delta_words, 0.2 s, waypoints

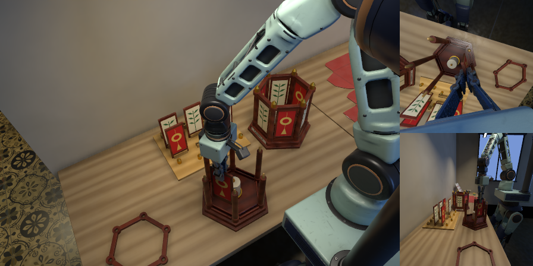R -10 747 498, 0 100 0, -51 0 -86, 5. Base. Camera 984, -7 75 66, 100 10 0

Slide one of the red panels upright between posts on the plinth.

R right 2 down 20 near 4 cw 1 close 5
